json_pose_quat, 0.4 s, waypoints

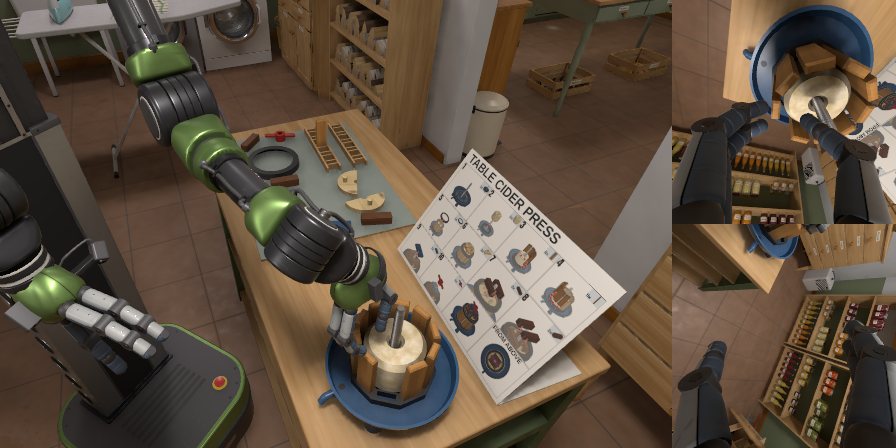R 458 -171 295, 76 10 -64, 63 8 77, 126, tips 0 -75 146, 12 74 147, -12 74 147. L 674 63 190, 20 -3 -98, 34 94 4, 35, tips 0 27 145, 12 -25 147, -12 -25 147. Base. Camera 818 -306 773, -36 65 -67, 87 49 1
{"right": {"position": [0.458, -0.171, 0.295], "rotation": [0.279, 0.596, 0.682, 0.321], "gripper": 0.126, "thumb": [0.000, -0.075, 0.146], "index": [0.012, 0.074, 0.147], "middle": [-0.012, 0.074, 0.147]}, "left": {"position": [0.674, 0.063, 0.190], "rotation": [0.103, 0.176, 0.979, 0.004], "gripper": 0.035, "thumb": [0.000, 0.027, 0.145], "index": [0.012, -0.025, 0.147], "middle": [-0.012, -0.025, 0.147]}, "base": [0.000, 0.000, 0.000]}

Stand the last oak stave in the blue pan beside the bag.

{"right": {"position": [0.458, -0.170, 0.295], "rotation": [0.280, 0.596, 0.682, 0.320]}, "left": {"position": [0.595, 0.213, 0.184], "rotation": [0.098, 0.178, 0.979, -0.017], "index": [0.012, -0.026, 0.147], "middle": [-0.012, -0.026, 0.147]}}
